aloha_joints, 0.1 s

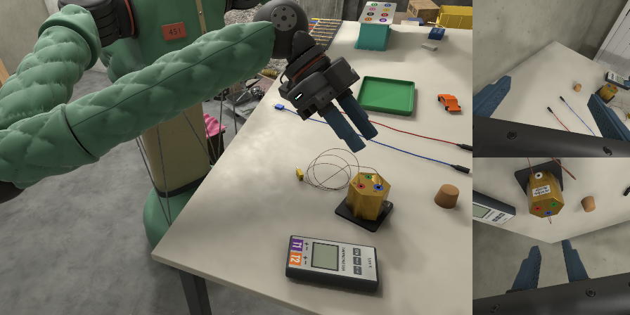R joints 81 37 -69 115 -134 81 -121, 832 -47 1044, 74 18 -64, -24 97 0, 31. L joints 83 70 -57 118 77 -57 -158, 782 338 1204, 79 -40 -46, -47 -88 -4, 110. Torso joints 545. Camera 1100 -435 1367, -67 40 -63, 55 83 -6
[1.454, 1.216, -0.988, 2.053, 1.338, -0.989, -2.761, 1.00, 1.414, 0.651, -1.205, 2.007, -2.338, 1.414, -2.114, 0.28, 0.545]

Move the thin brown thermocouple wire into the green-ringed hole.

[1.453, 1.216, -0.988, 2.053, 1.338, -0.989, -2.761, 1.00, 1.411, 0.650, -1.207, 2.004, -2.342, 1.412, -2.114, 0.28, 0.545]
